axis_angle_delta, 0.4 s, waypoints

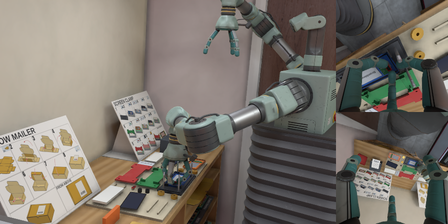R 382 2 512, 0 0 -100, 0 100 0, 142, tips 0 -82 147, 71 41 147, -71 41 147. L 389 355 37, -2 9 -100, -25 96 9, 21, tips 0 18 132, 17 -9 132, -16 -9 132. Base. Camera -282 1517 577, 51 -84 -20, -85 -53 6

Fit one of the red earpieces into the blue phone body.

right position: 0.0 0.0 0.0
left position: 0.0 0.1 -0.7; gripper: 2.0; thumb: 0.0 0.0 0.0; index: -0.2 0.0 -0.1; middle: 0.1 0.0 -0.1
base: 0.0 0.0 0.0
